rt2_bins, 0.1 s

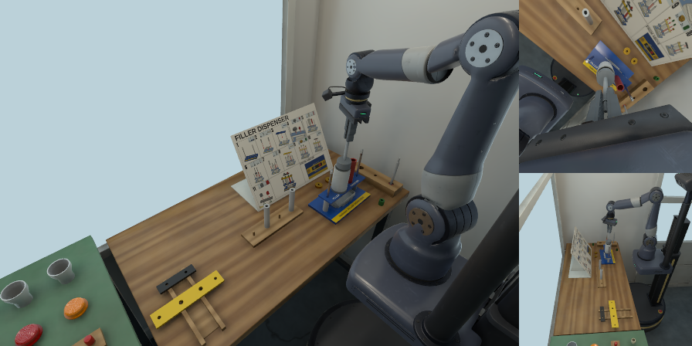R 395 -100 304, 1 0 -100, 87 -50 1, 9. Base. Camera -39 610 778, 62 -49 -62, -64 -77 -3

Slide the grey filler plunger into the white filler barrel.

0 128 128 123 128 128 128 255 128 128 128
